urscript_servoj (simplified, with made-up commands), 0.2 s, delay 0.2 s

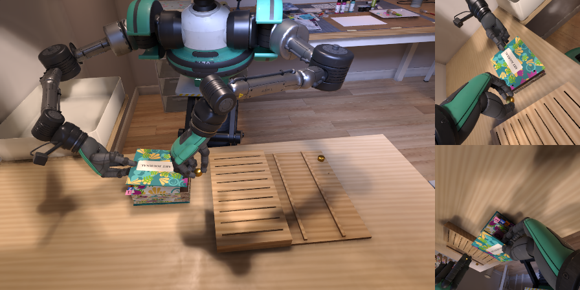R joints 78 62 -73 93 -57 69 -78, 515 -148 84, -12 99 -13, 4 -12 -99, 0, tips 14 41 124, 23 53 125, 5 53 125, -10 43 56, -22 41 51. L joints 99 31 -82 87 97 -75 -26, 540 37 110, -4 23 -97, -15 96 23, 11, tips 15 -34 124, 24 -59 125, 5 -61 125, -10 -43 56, -22 -42 51. Torso joints 173. Base. Camera 990 154 570, -76 -11 -64, -12 99 -3
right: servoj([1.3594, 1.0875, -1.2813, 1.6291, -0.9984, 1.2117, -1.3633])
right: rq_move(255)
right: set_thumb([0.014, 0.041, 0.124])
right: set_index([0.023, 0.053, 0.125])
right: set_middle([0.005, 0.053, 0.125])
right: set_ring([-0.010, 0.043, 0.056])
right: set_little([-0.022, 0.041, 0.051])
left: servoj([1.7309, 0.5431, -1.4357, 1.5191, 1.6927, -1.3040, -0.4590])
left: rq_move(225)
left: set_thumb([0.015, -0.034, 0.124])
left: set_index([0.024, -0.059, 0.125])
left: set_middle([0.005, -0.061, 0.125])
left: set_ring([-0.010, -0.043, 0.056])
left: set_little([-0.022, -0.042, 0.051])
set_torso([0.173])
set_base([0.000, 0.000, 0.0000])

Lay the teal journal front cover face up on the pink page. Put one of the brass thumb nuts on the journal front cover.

right: servoj([1.3500, 1.0837, -1.2834, 1.6229, -1.0002, 1.2049, -1.3718])
right: set_thumb([0.015, 0.064, 0.113])
right: set_index([0.020, 0.041, 0.120])
right: set_middle([0.005, 0.042, 0.119])
right: set_little([-0.021, 0.042, 0.052])
left: servoj([1.7312, 0.5438, -1.4355, 1.5202, 1.6926, -1.3040, -0.4585])
left: rq_move(255)
left: set_thumb([0.016, -0.047, 0.120])
left: set_index([0.022, -0.051, 0.123])
left: set_middle([0.005, -0.054, 0.122])
left: set_ring([-0.011, -0.042, 0.056])
set_base([0.000, 0.000, -0.0004])
